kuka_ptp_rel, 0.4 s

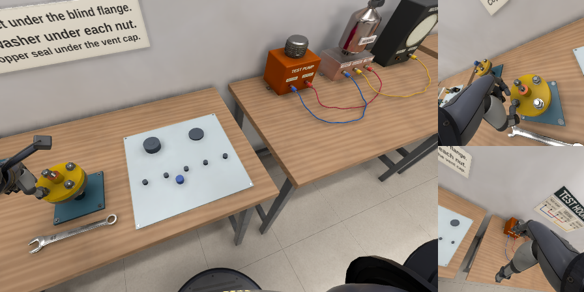R joints 132 60 -86 102 -86 97 -138, 479 -292 509, 0 0 -100, 100 0 0, 96, tips 15 -12 123, 21 106 124, 4 106 125, -13 107 122, -28 104 102. L joints 93 85 -108 132 42 -80 96, 426 393 140, 0 0 -100, -76 -65 0, 13, tips 17 -27 107, 17 -67 108, 6 -43 74, -10 -40 66, -21 -39 59. Torso joints 749. Camera 124 -13 607, 60 -10 -79, -17 -99 0

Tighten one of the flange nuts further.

L: PTP_REL {A1 -1.36, A2 -4.71, A3 0.93, A4 -1.73, A5 2.30, A6 -8.52, A7 12.39}
L: GRIP(13.3)
